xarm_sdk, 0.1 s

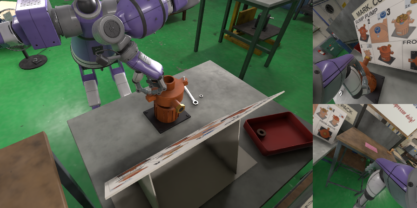R 420 -434 217, 0 0 -100, 100 0 0, 96, tips 15 -12 123, 21 106 124, 4 106 125, -13 107 122. L 534 104 143, 0 -1 -100, -46 -89 1, 2, tips 18 -34 107, 18 -59 108, 6 -43 74, -10 -40 65. Base. Camera 959 -34 550, -66 24 -71, 36 93 -2
right.set_servo_cartesian([420.0, -434.3, 216.9, -180.0, 0.1, 90.0])
right.set_gripper_position(850)
right.move_thumb(14.9, -12.0, 123.1)
right.move_index(21.1, 105.6, 124.2)
right.move_middle(3.9, 106.3, 125.3)
right.move_ring(-12.6, 106.7, 121.6)
left.set_servo_cartesian([534.2, 103.9, 143.2, 179.6, -0.2, -27.6])
left.set_gripper_position(21)
left.move_thumb(17.7, -33.5, 106.5)
left.move_index(18.5, -58.5, 108.1)
left.move_middle(6.5, -43.3, 74.1)
left.move_ring(-10.5, -39.8, 65.5)
base.move(0.0, 0.0, 0.0)

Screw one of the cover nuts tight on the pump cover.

right.set_servo_cartesian([419.5, -433.8, 216.9, -180.0, 0.0, 90.0])
left.set_servo_cartesian([532.9, 103.6, 142.7, 180.1, -0.3, -11.7])
left.set_gripper_position(5)
left.move_thumb(17.5, -34.8, 106.3)
left.move_index(18.4, -58.0, 107.1)
left.move_middle(6.5, -43.5, 74.4)
left.move_ring(-10.4, -40.0, 65.8)
base.move(-0.2, 0.1, 0.0)
